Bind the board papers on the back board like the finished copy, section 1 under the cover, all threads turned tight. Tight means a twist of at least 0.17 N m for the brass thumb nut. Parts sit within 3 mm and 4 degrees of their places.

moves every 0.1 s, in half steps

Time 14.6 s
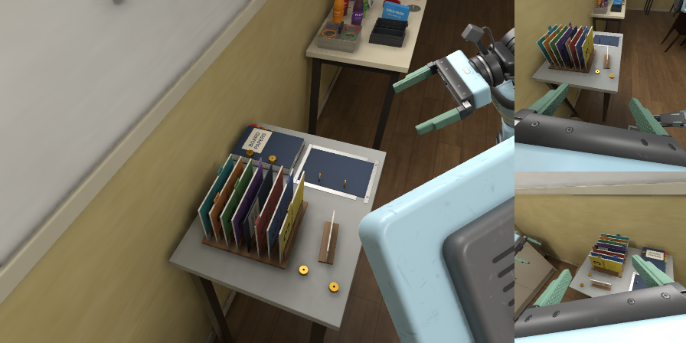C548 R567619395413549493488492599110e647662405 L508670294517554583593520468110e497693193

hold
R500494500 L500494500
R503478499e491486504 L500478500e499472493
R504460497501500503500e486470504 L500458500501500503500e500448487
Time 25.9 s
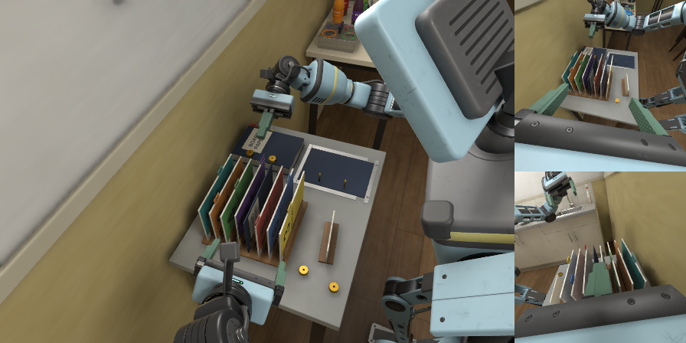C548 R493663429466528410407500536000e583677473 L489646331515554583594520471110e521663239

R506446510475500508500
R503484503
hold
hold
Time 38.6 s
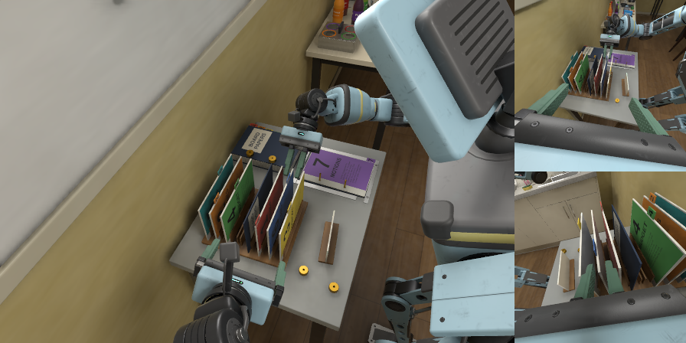C548 R512692414470551420406500535020e601687473 L489646331515554583594520471110e521663239

R499502496
hold
R500500500500500500480
hold
hold
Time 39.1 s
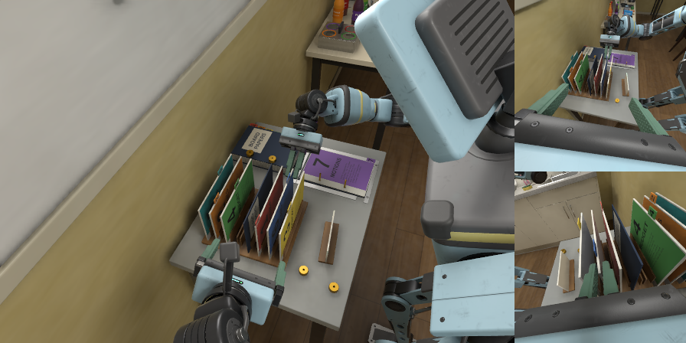C548 R512692414470551420406500535004e601687473 L489646331514554583594520471110e521663239

hold
hold
hold
R502478506e496498501
R505452515498500501500
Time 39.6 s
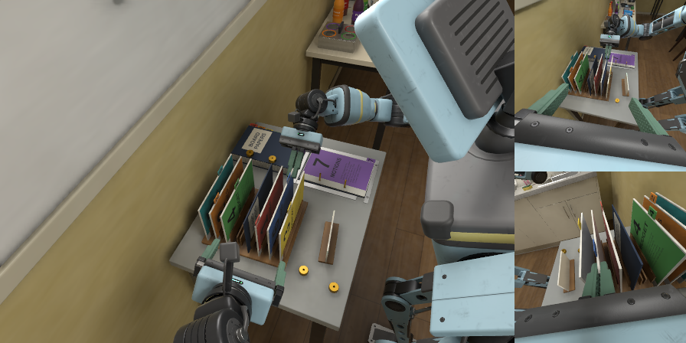C548 R512690414470551420406500535003e601687473 L489646331515554583594520471110e521663239

R507418520490500504500
R510394523478500508500
R510384523466498513500
R508384522456500517500
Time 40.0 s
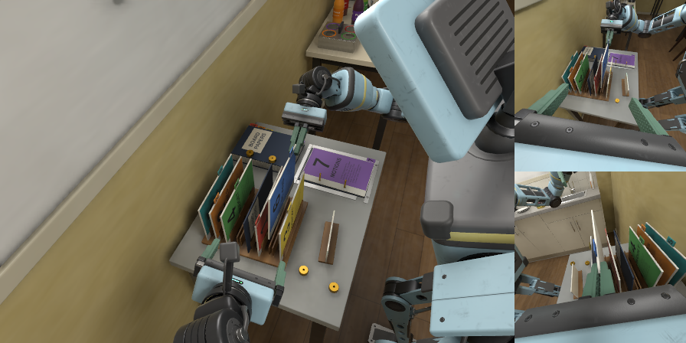C548 R514670419467538413406500535003e601684475 L489646331515554583594520471110e521663239

R510386521449500518500
R514394522449504515500
R528428529451510505500
R544464533454518492500
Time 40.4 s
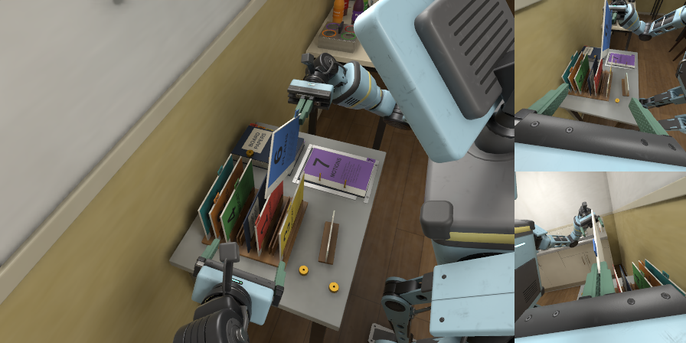C548 R517649424462501408408504538003e604689473 L489646331515554583594520471110e521663239

R557502535459524480500
R563524536464526473500
R564534537465526472500
R564536537467526471500e626518460
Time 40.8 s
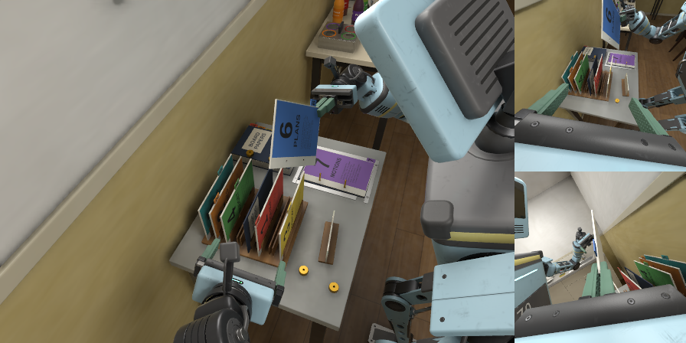C548 R530652432443484419420532550003e630695468 L489646331515554583594520471110e521663239

R564540537465524469500e624512448
R563542536464526470500
R564548534465526472500
R564558532467526471500
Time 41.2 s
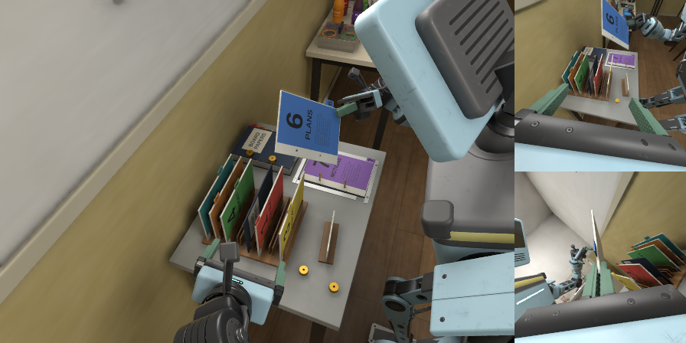C548 R544661440425480437440561552003e657696456 L489646331515554583594520471110e521663239

R560566527467526471500
R559572526464526470500
R558578524464526470500
R559582523465526472500
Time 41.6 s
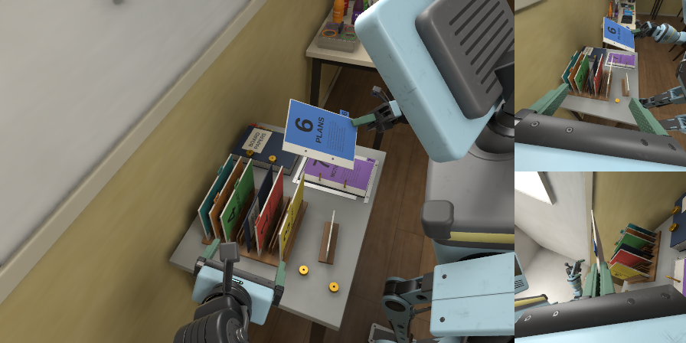C548 R557676446410485458467584542003e677691437 L489646331515554583594520471110e521663239

R560584520467526471500
R560584520467526471500
R557580520468526472500
R551574519472522477500
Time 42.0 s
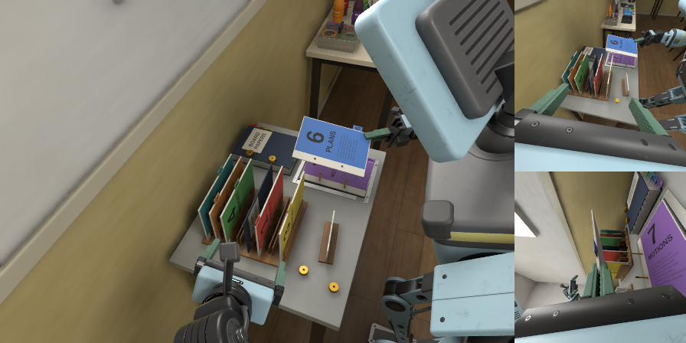C548 R570694450402498479493597524003e689683421 L489646331515554583594520471110e521663239

R539568514479516481500
R525560507485510489500
R511550504493506495500
R504540502
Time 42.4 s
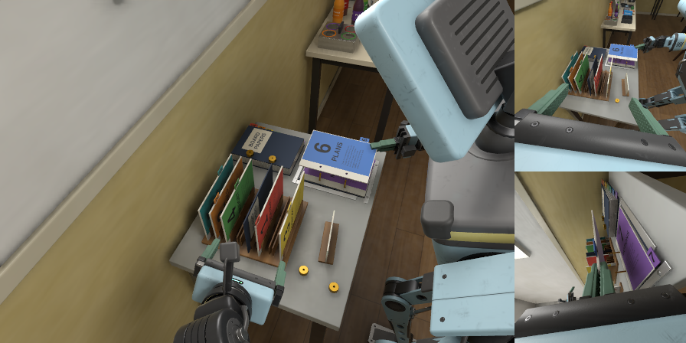C548 R576706452401505487504599512003e691681415 L489646331514554583594520471110e521663239

R500524500500500500500
hold
R500500500
hold
R500500500
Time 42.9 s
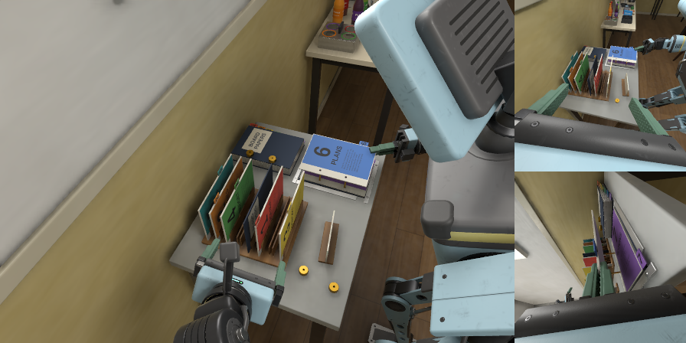C548 R576710452401506488505599512003e690682415 L489646331514554583594520471110e521663239

R502506499498500501500
R502512499
R500518500498500501500
R498522501
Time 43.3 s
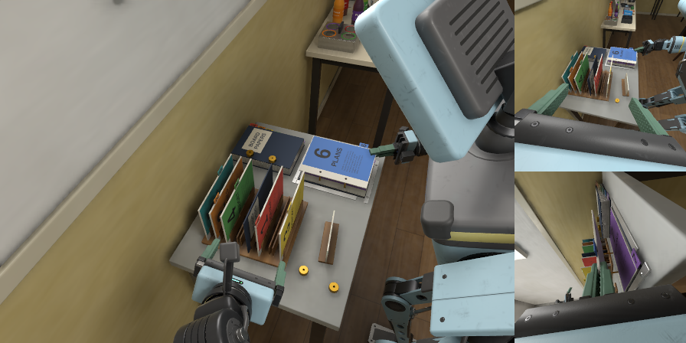C548 R576713452401506488504599511003e689683414 L489646331514554583594520471110e521663239

R500526500
R502528499
R502518499
R500506500
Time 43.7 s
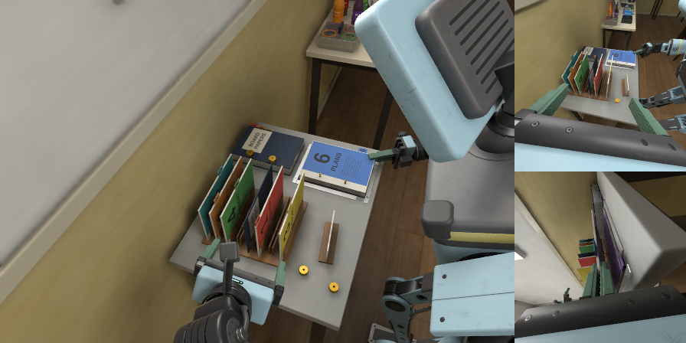C548 R577718452401506487504599511003e687686413 L489646331515554583594520471110e521663239

hold
hold
R500510500
R500520500500500500510
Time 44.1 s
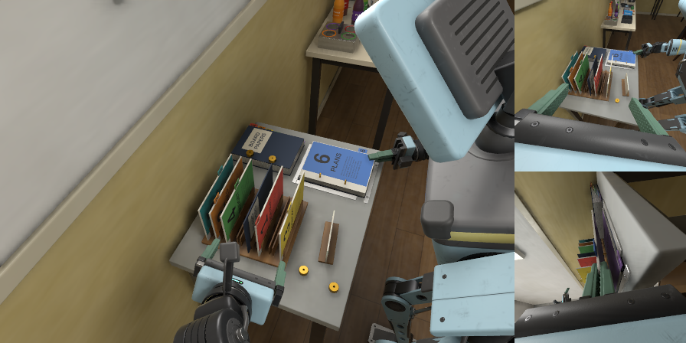C548 R577719452401506487504599511003e687686413 L489646331514554583594520471110e521663239

R499516498500500500506
hold
hold
R503498503
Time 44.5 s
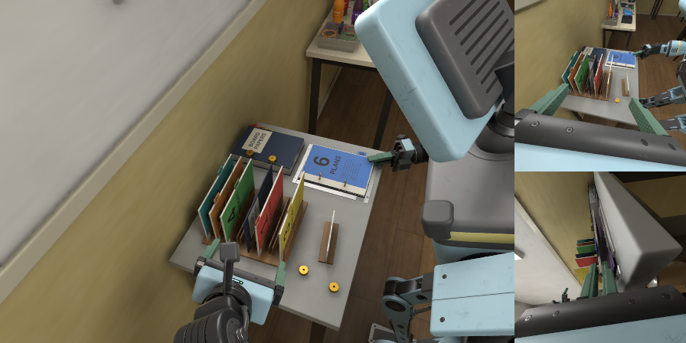C548 R576721452401506487504599511009e686687413 L489646331515554583594520471110e521663239

R519498510
R537496515500500500511
R550488521
R548474519
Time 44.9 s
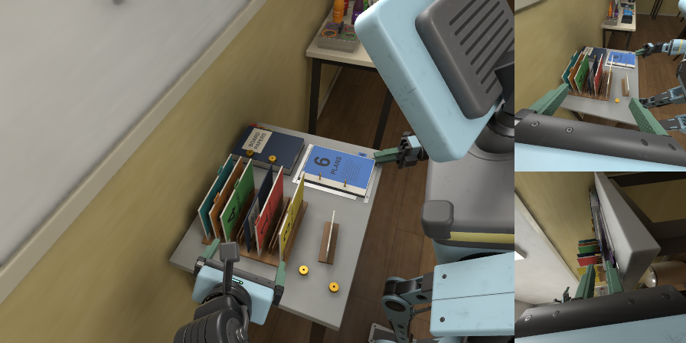C548 R583719455401506488504599511020e688684412 L489646331515554583594520471110e521663239

R529440512501498502500
R497410503505494503500
R455420494517484507500
R423444487529474512500
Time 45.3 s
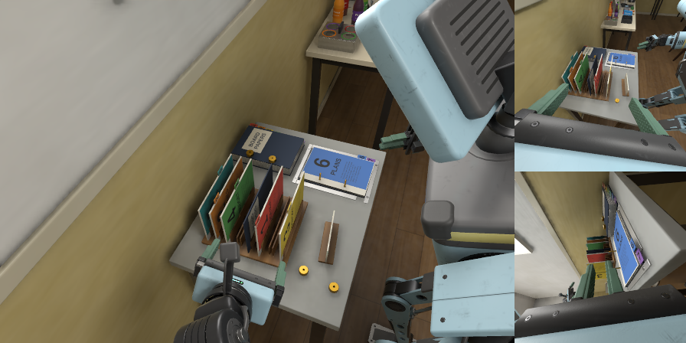C548 R583705456402504482501599517020e692678416 L489646331514554583594520471110e521663239

R405464485536468517500
R400472486538466517500
R400476486537466515500
R402476484537466515500
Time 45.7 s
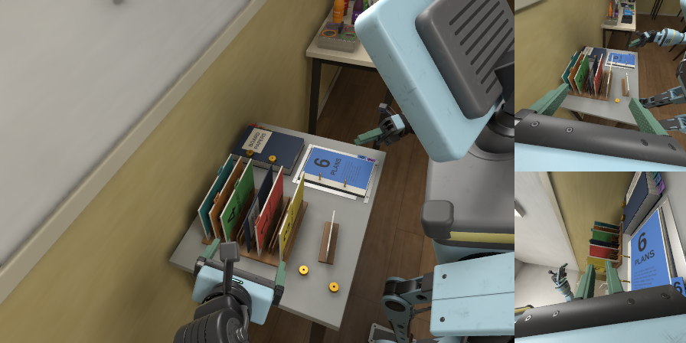C548 R562698453409501459483590541020e680688437 L489646331514554583594520471110e521663239

R402478484538468517500
R403478486538468517500
R403478486537466515500
R404480487537466515500
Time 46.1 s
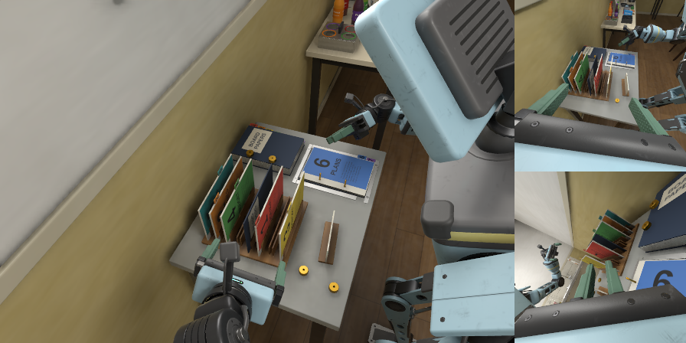C548 R541693449421505439460572557020e658693459 L489646331514554583594520471110e521663239

R407482488537468515500
R407482488537470515500e373498555
R409482489536470514500e368496540
R409480489534468515500
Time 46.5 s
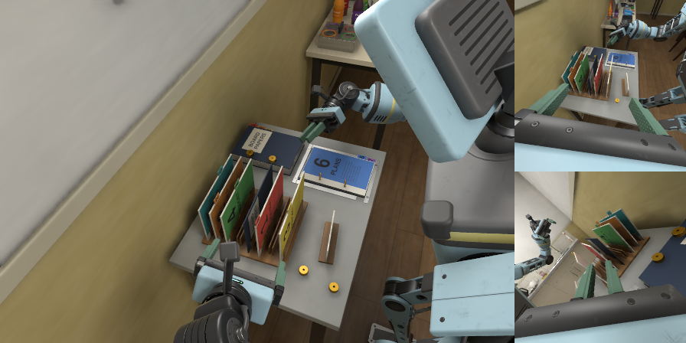C548 R521689447437516424439550561020e631692471 L489646331514554583594520471110e521663239

R407480490536468517500
R404482490538468517500
R403480492538468517500
R401480493538468517500
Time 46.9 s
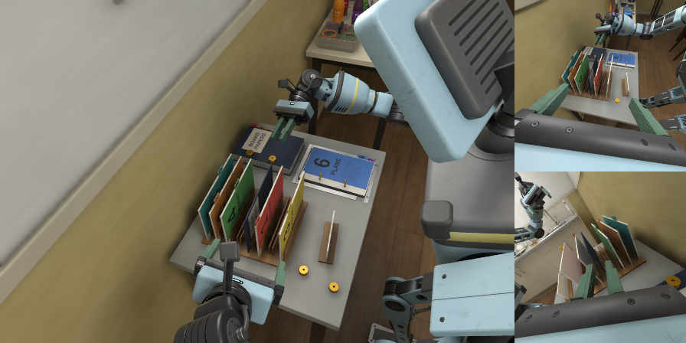C548 R501685445454531417420525554020e600686474 L489646331514554583594520471110e521663239

R404482493538470517500
R408484492534472515500
R417494487529478512500
R425508480521484509500
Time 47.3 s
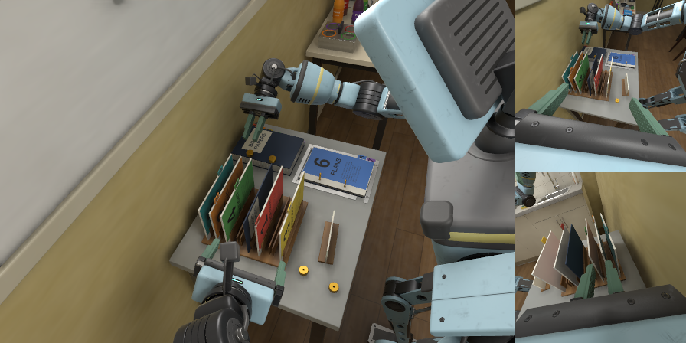C548 R482682443468547418408504539020e573672469 L489646331514554583594520471110e521663239

R439518479511492504500
R453520480504498502500
R474516488
R490506495
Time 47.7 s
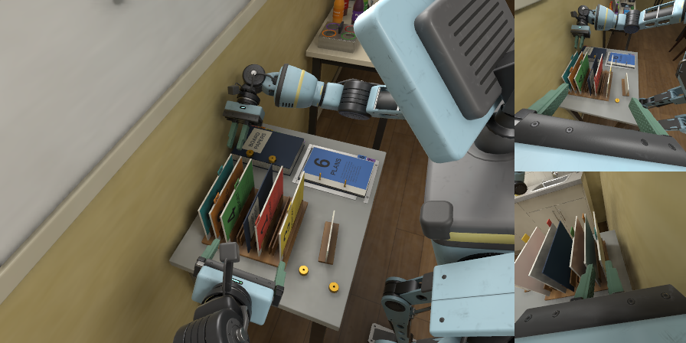C548 R472686439470551419406500535020e562666461 L489646331515554583594520471110e521663239

hold
hold
R496508490
R493514480
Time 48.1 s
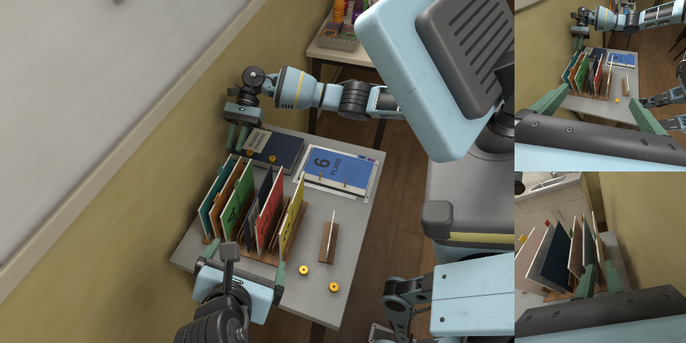C548 R471687438470551419406500535020e562666461 L489646331514554583594520471110e521663239

R489518469
R488518468
R491518471
R492516478
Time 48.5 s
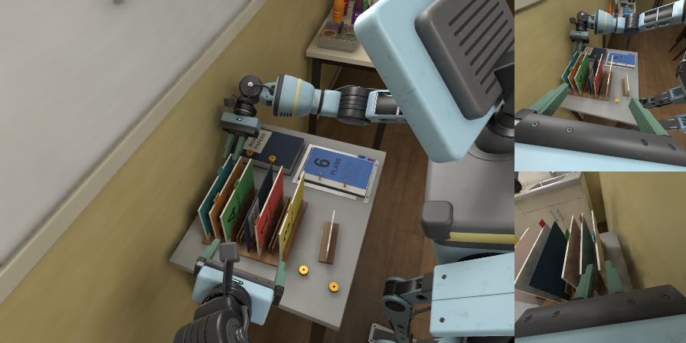C548 R469691432470551419406500535020e561668458 L489646331515554583594520471110e521663239

R494508487
hold
hold
R501500502500500500480
hold
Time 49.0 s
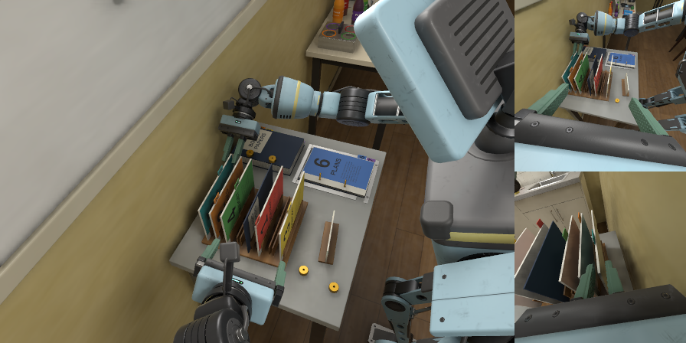C548 R469692431470551419406500535019e561668457 L489646331514554583594520471110e521663239

hold
hold
hold
hold
R502476506
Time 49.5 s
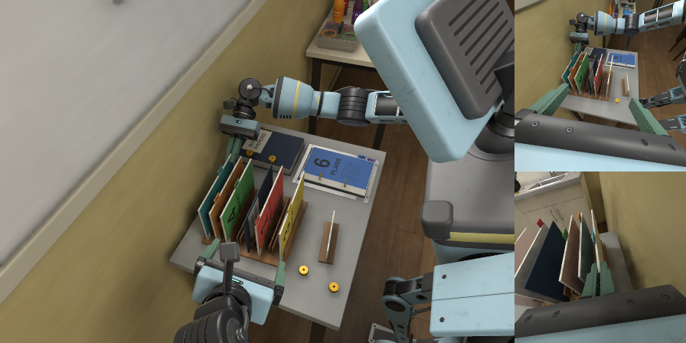C548 R469692431470551419406500535003e561669457 L489646331515554583594520471110e521663239

R506448513498500501500
R510410518487500506500
R513388518474500509500
R513380512461500516500
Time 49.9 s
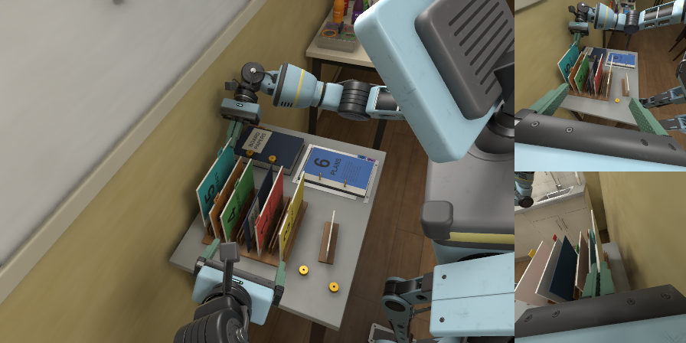C548 R471675434468542415406500535003e562665461 L489646331515554583594520471110e521663239

R514384507452500518500
R515388505446500520500e506522492
R519392507446502517500e508530488
R539418511447508509500
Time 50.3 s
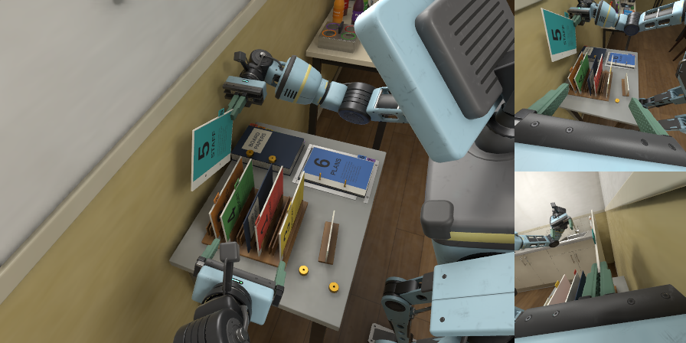C548 R473653435465509407407500536003e564669461 L489646331514554583594520471110e521663239

R564446519451514498500
R586486526456518485500
R596516525465520478500
R603534525468522472500
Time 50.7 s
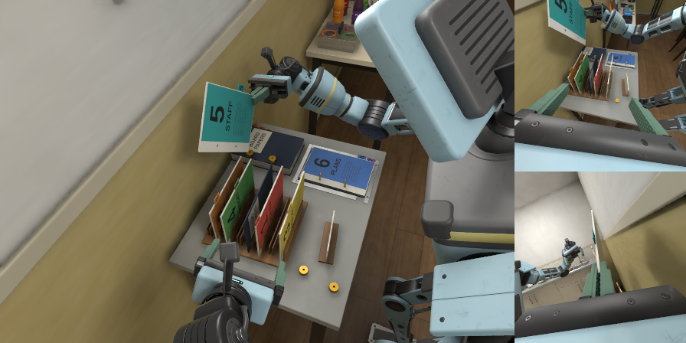C548 R490646439451479415413521545003e584688463 L489646331515554583594520471110e521663239

R610536526467522468500
R613540527466522466500
R610540524467522468500
R609546522468524469500e657532462
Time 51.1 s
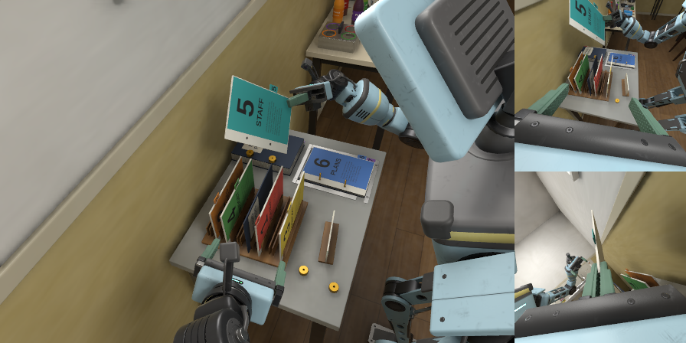C548 R510653445433475430428549550003e619700463 L489646331515554583594520471110e521663239

R606554519468524469500e650524444
R602564517468522469500
R601572513467522471500
R600578512467524471500
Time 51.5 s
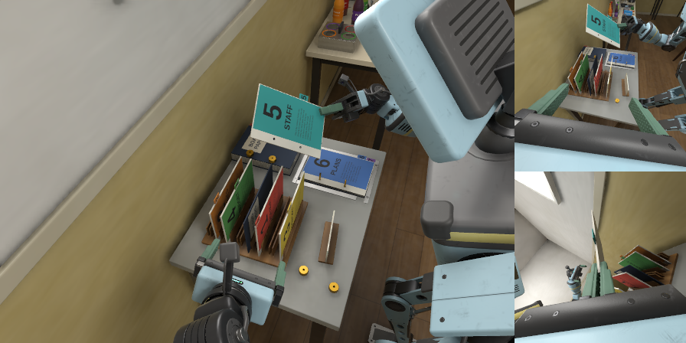C548 R536667449415479451455577545003e652702450 L489646331515554583594520471110e521663239

R597584509468524469500
R596588507470522471500
R597588508470522471500
R597590508470522471500
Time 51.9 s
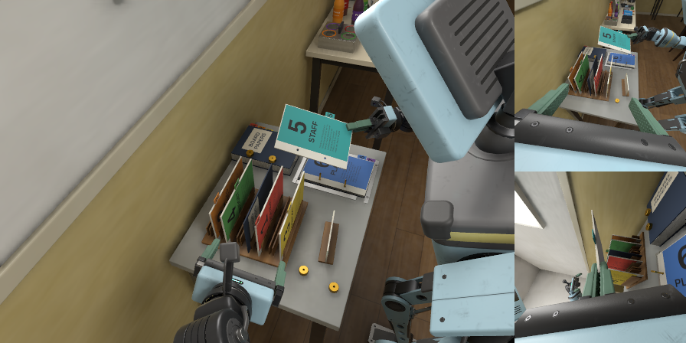C548 R557685451405490471481593530003e677694429 L489646331515554583594520471110e521663239

R593586507471522472500
R582582506473520475500
R559572504481514482500
R535562501490508488500
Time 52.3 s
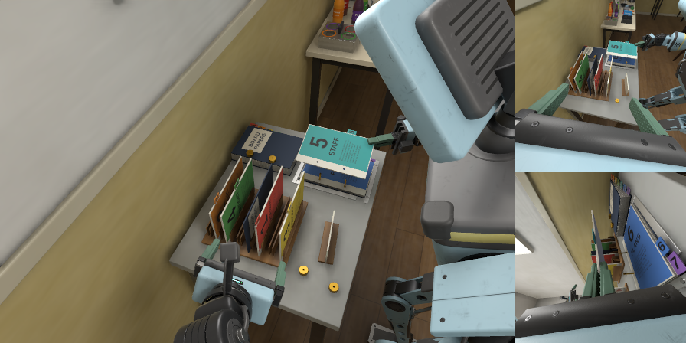C548 R574702452401504486502599514003e688684413 L489646331515554583594520471110e521663239

R517554501495504494500
R506538500
R500518500
hold
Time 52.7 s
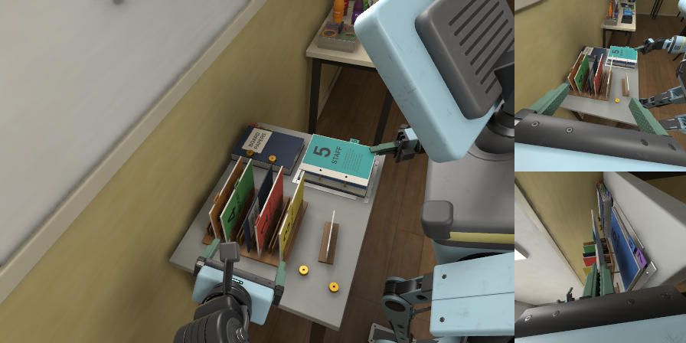C548 R576710452401506487505599511003e688685411 L489646331515554583594520471110e521663239

hold
hold
R502504499498500501500
R502512499
R500518500
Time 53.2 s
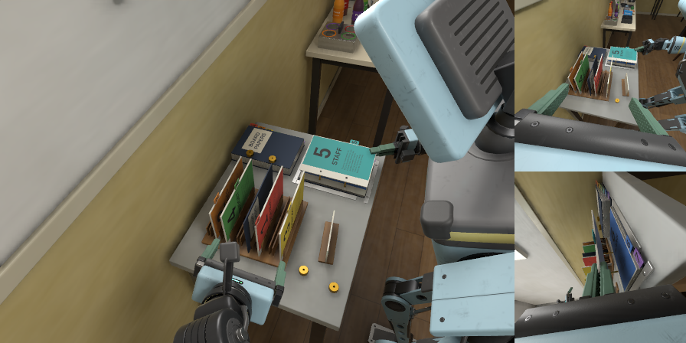C548 R577711452401506487505599511003e687686410 L489646331514554583594520471110e521663239

R500522500
R500526500
R500528497
R500520497
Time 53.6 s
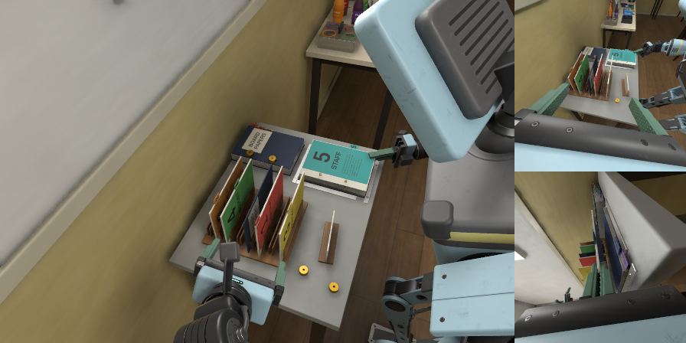C548 R577717452401506487504599510003e685688409 L489646331514554583594520471110e521663239

hold
hold
hold
R500506500
R500512500500500500510
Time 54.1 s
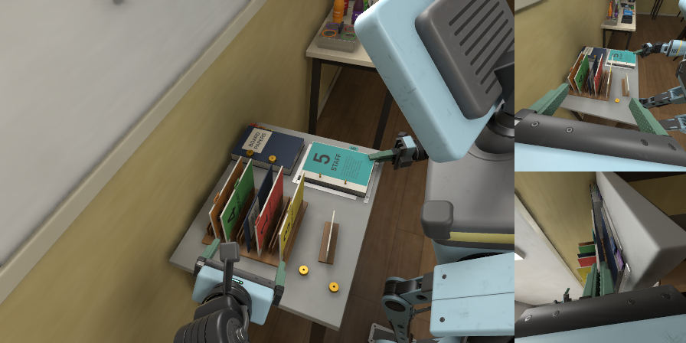C548 R577718452401506487505599511003e685689409 L489646331514554583594520471110e521663239

R500510500500500500506
R503504503
R519498510
R537496515501500502511
